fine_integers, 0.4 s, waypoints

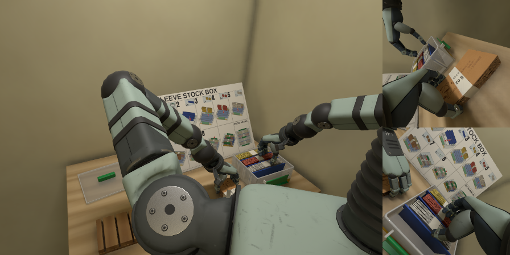R 581 34 97, 1 2 -100, 76 64 2, 41, tips 12 11 105, 17 65 106, 3 64 106, -10 64 103. L 479 158 16, 1 0 -100, -69 72 -1, 60, tips 13 -5 104, 18 -78 105, 3 -77 105, -10 -77 102. Base. Camera -138 148 584, 85 19 -49, 24 -97 3
58072,3363,9672,-13227,-28465,-396,4082,1242,1134,10507,1744,6502,10580,317,6449,10555,-1019,6444,10276,47861,15770,1620,-11738,29077,-114,6030,1264,-453,10404,1779,-7765,10530,316,-7721,10538,-1025,-7715,10199,0,0,0

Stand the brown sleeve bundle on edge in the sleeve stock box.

54445,3923,17724,-13159,-30564,-1066,5322,1246,601,10501,1742,7160,10576,318,7111,10551,-1019,7221,10177,47832,15800,1536,-11740,29082,-101,4212,1384,-2866,10159,1776,-6512,10529,313,-7251,10537,-1028,-7456,10196,4,-3,-1
